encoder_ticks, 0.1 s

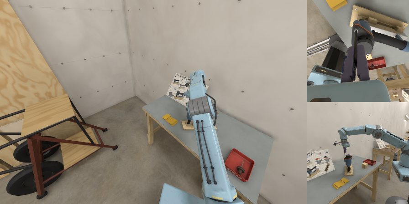R joints -25 59 -37 44 -1 103 99, 723 154 1088, -1 0 -100, 76 -65 -1, 4. Torso joints 584. Camera 21 214 1583, 73 27 -63, 34 -94 0
1763,2718,1622,2544,2042,3217,3172,4,584

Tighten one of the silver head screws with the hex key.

1737,2727,1549,2557,2093,3230,3449,0,584
